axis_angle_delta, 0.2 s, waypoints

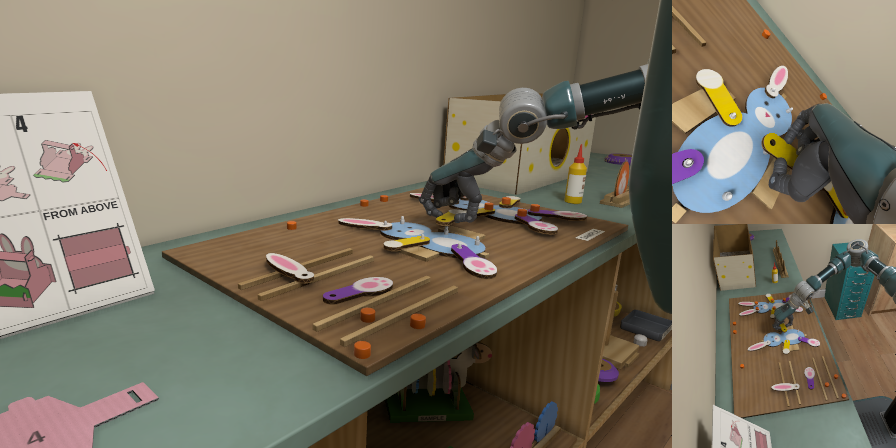R 530 -358 37, 2 -5 -100, 98 20 1, 12, tips 18 28 107, 17 64 108, 6 45 63, -10 42 56, -22 42 51. Base. Camera 19 417 312, 69 -66 -30, -69 -72 1

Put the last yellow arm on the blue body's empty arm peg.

position: 0.0 -0.7 -0.3; rotation: -0.13 -0.03 0.99 2.6; gripper: 0.0; thumb: 0.0 0.5 -0.3; index: 0.1 -0.7 -0.3; middle: 0.0 0.0 0.0; ring: 0.0 0.0 0.0; little: 0.1 -0.1 0.1
base: 0.0 0.0 0.0
